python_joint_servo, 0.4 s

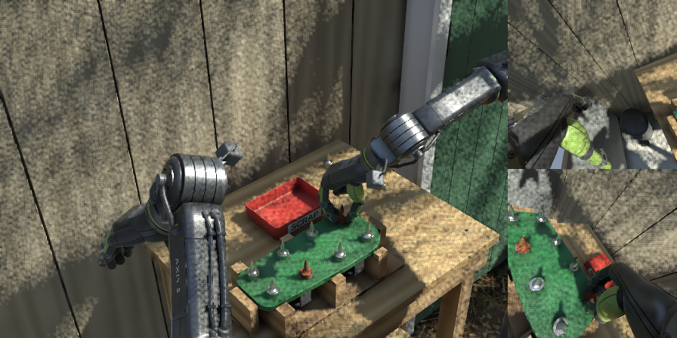R joints 115 57 -114 125 -115 64 -111, 452 -201 88, -1 -1 -100, 99 12 -1, 13, tips 14 32 124, 24 59 124, 6 61 124, -11 42 56, -22 42 51. L joints 91 39 -54 92 63 -101 42, 549 203 258, 0 0 -100, -100 0 0, 96, tips 15 12 123, 21 -106 124, 4 -106 125, -13 -107 122, -28 -104 102. Torso joints 348. Base. Camera 32 691 918, 46 -67 -59, -85 -53 -6
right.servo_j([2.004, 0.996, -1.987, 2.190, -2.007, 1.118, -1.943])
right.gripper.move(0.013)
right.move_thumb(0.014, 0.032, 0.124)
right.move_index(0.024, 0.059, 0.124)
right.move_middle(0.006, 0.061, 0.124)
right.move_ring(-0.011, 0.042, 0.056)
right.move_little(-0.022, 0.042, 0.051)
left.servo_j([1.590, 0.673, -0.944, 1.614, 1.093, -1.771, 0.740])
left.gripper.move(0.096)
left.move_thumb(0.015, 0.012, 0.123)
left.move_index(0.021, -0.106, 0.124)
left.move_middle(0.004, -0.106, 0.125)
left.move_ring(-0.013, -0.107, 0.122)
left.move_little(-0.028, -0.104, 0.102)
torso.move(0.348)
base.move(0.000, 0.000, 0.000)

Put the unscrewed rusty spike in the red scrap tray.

right.servo_j([2.018, 0.998, -1.976, 2.180, -1.980, 1.126, -1.952])
right.gripper.move(0.001)
right.move_thumb(0.015, 0.055, 0.116)
right.move_index(0.021, 0.051, 0.121)
right.move_middle(0.005, 0.052, 0.120)
right.move_ring(-0.011, 0.043, 0.056)
right.move_little(-0.022, 0.041, 0.051)
left.servo_j([1.590, 0.673, -0.944, 1.615, 1.093, -1.772, 0.741])
